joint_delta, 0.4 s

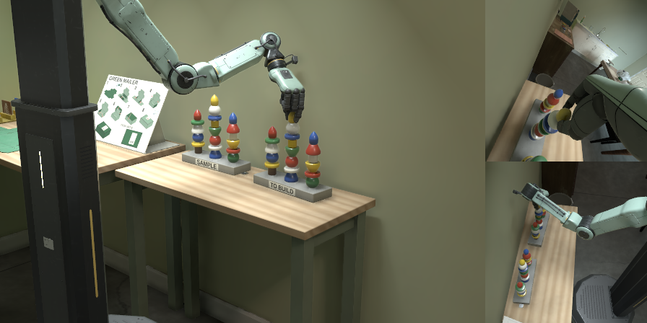R joints 26 31 81 -39 -106 76, 561 -371 262, 0 0 -100, -42 -91 0, 12, tips 18 34 148, 21 77 150, 8 54 76, -13 51 68. Torso joints 777. Camera -1238 -1545 738, 76 59 -28, 61 -79 0

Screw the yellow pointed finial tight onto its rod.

R500497507505510476502t500499500i500502500m500499501r500499500
